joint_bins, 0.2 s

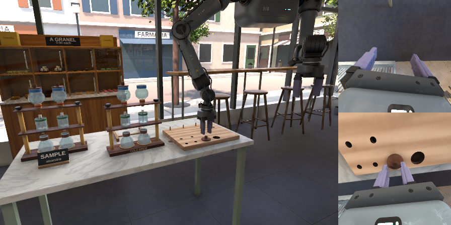R joints -10 58 -60 85 -17 -27 69, 120 -402 795, 0 -1 -100, -23 97 0, 34. L joints 9 -7 -39 89 -2 -101 41, 389 -50 1033, 0 0 -100, 0 100 0, 94. Torso joints 689. Base. Camera 1110 -818 1181, -95 20 -25, 21 98 -2

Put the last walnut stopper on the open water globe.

131 119 127 114 130 133 123 92 128 128 128 128 128 128 128 255 128 128 128 128
